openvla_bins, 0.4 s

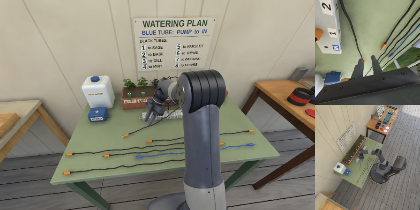R -53 93 699, -43 85 31, 60 52 -61, 25. Base. Head -6 41. Camera 609, 0 -75 -66

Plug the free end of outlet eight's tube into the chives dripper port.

85 142 132 110 132 172 59 128 128 128 128 128
